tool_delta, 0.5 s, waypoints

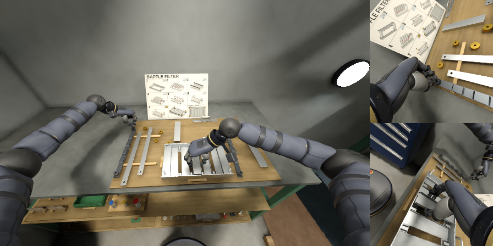R 52 487 293, 0 100 -1, -100 0 -2, 30, tips 15 24 124, 24 69 126, 6 69 126, -10 43 56, -22 41 51. L -311 482 542, 0 100 0, -68 0 -74, 0, tips 14 -46 122, 24 -53 125, 5 -53 126, -10 -42 60, -22 -40 54. Base. Camera 1400, 0 65 76, 100 0 0

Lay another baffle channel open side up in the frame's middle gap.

R501499512500495500485t505530489i497484496m499486495r500500500l501499501 L500500500500500500501t499500500i500501500m499501499r500500499l501500499 B500500500
